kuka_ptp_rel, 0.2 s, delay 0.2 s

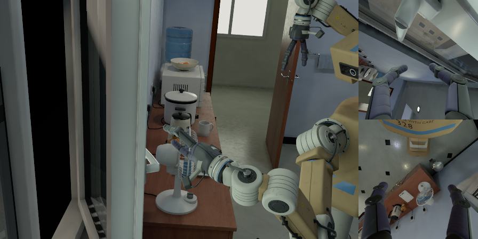R joints 162 -19 -136 41 -2 113 135, 284 8 1604, 0 0 -100, 0 100 0, 126, tips 0 -74 146, 0 74 147. L joints 137 133 -68 98 -65 28 -77, 223 679 1510, 99 2 13, -12 56 82, 45, tips 0 31 146, 0 -30 146. Torso joints 744. Camera -394 1288 1895, 65 -67 -36, -69 -72 7

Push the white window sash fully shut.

R: PTP_REL {A1 0.07, A2 0.06, A3 0.02, A4 0.20, A5 -0.01, A6 -0.11, A7 0.00}
L: PTP_REL {A1 0.14, A2 -0.03, A3 0.20, A4 -0.53, A5 -0.24, A6 -0.30, A7 -0.02}
L: GRIP(45.5)
